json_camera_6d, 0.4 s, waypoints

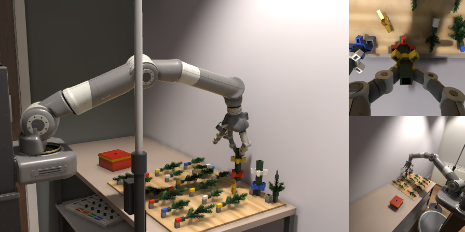R 272 143 1727, 15 91 39, -54 -26 80, 16, tips 0 -22 176, 30 120 161, 0 17 178, -30 123 158. Base. Camera 1436, 1 -98 -21
{"arm": {"position": [0.272, 0.143, 1.727], "rotation": [-0.832, 0.328, -0.448, -0.535, -0.263, 0.803], "gripper": 0.016, "thumb": [0.000, -0.022, 0.176], "index": [0.030, 0.120, 0.161], "middle": [0.000, 0.017, 0.178], "ring": [-0.030, 0.123, 0.158]}, "base": [0.000, 0.000, 0.000]}

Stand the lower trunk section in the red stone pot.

{"arm": {"position": [0.272, 0.106, 1.720], "rotation": [-0.832, 0.329, -0.447, -0.536, -0.263, 0.802], "gripper": 0.000, "thumb": [0.000, -0.002, 0.167], "index": [0.030, 0.110, 0.169], "middle": [0.000, -0.014, 0.162], "ring": [-0.030, 0.110, 0.168]}, "base": [0.000, 0.000, 0.000]}
